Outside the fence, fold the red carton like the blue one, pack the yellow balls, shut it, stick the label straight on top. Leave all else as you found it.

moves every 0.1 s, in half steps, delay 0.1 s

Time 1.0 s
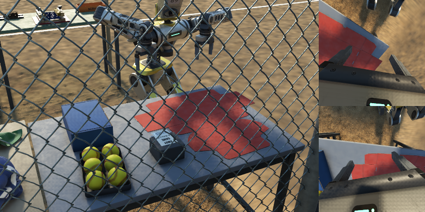C528 R486680704500600500572499569110e425618741 L567676735500600500572500569110e603631797

hold
R500496500 L500496500
R500488500e500488500 L500488500e500488500
R500476500e500474500 L500474500e500474500
R500464500e500462500 L500464500e500462500
R500454500e500458500 L500454500e498456499
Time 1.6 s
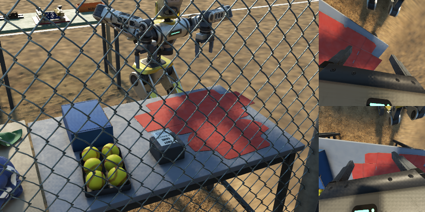C528 R486676704500600500572500569110e425616742 L568672735500600500572500569110e603628797

R500448500e499456502 L500448500e498454499
R500450500e499456502 L500450500e498454499
R500454500e500456500 L500456500e500456500
R500458500e500456500 L500458500e500456500
R500458500e500458500 L500458500e500458500
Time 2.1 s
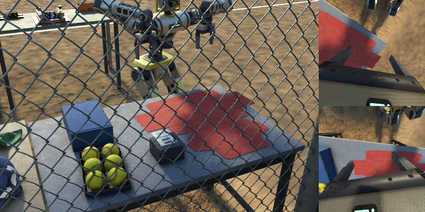C528 R486663704500600500572500569110e425604742 L568659735500600500572500569110e603616797

R500458500e500458500 L500458500e500458500
R500458500e500458500 L500458500e500458500
R500458500e500458500 L500458500e500458500
R500460500e500458500 L500460500e500460500
R500460500e500458500 L500460500e500460500
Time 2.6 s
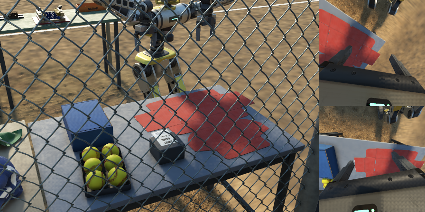C528 R486652704500600500572499569110e425593742 L568647735500600500572500569110e603605797

R500462500e500458500 L500460500e500460500
R500460500e500460500 L500460500e500458500
R500458500e500460500 L500460500e500460500
R500462500e500460500 L500462500e500460500
R500470500e499462497 L500470500e503464499
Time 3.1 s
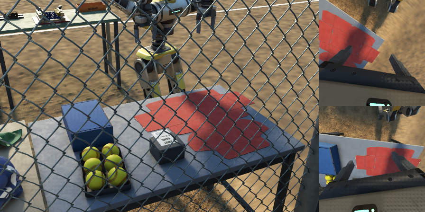C528 R486641704500600500572499569110e425582742 L568636735500600500572500569110e603594797

R500482500e499472497 L500482500e503474499
hold
hold
hold
hold
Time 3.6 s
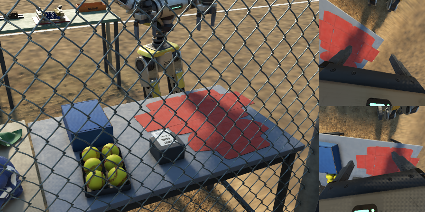C528 R486638704500600500572499569110e425576741 L568634735500600500572500569110e603589797

hold
B499500498
B493500488
B485500472
L495498502 B476501455
R494498504 B469502443
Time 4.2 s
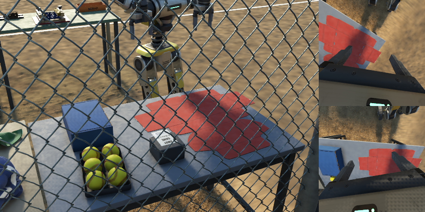C528 R477638708500600500576500565110e420576747 L561634735500600500576500566110e601588795

B464502434
B462502430
R497500501 L498500499 B463502431
B466502437
R503500499 B471502446
